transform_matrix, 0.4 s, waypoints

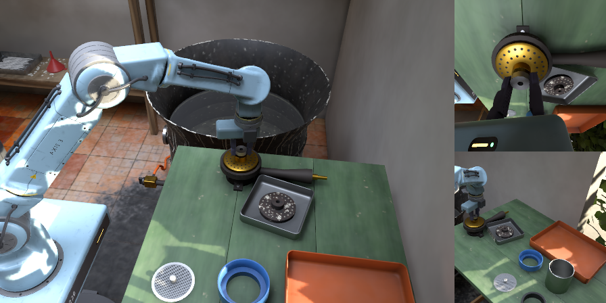R 567 294 97, 0 -1 -100, 98 21 0, 29. Camera 613 -446 759, -10 73 -67, 99 13 0
matrix: -0.210 0.978 -0.002 0.567 0.978 0.210 -0.007 0.294 -0.006 -0.003 -1.000 0.097; gripper: 0.029

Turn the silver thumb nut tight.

matrix: 0.637 0.771 0.004 0.562 0.771 -0.637 -0.005 0.283 -0.001 0.006 -1.000 0.097; gripper: 0.000
